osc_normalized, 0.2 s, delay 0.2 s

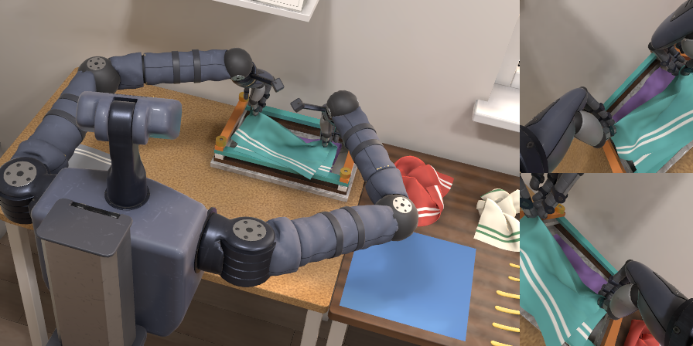R 642 -271 888, 3 0 -100, 98 21 3, 0, tips 15 30 123, 20 44 123, 3 43 123, -12 47 122, -27 49 109. L 651 -92 929, 4 0 -100, -97 25 -4, 0, tips 16 -27 123, 20 -40 121, 5 -40 121, -12 -47 122, -28 -49 110. Base. Camera -839 -427 2144, 71 15 -69, 28 -96 8

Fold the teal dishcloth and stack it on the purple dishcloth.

[0.055, -0.002, -0.041, 0.000, 0.000, 0.000, 1.00, 0.000, 0.000, 0.000, 0.000, 0.000, 0.000, 0.000, 0.000, 0.000, 0.000, 0.000, 0.000, 0.000, 0.000, 0.000, 0.063, -0.002, -0.035, 0.000, 0.000, 0.000, 1.00, 0.000, 0.000, 0.000, 0.000, 0.000, 0.000, 0.000, 0.000, 0.000, 0.000, 0.000, 0.000, 0.000, 0.000, 0.000, 0.000, 0.000, 0.000]
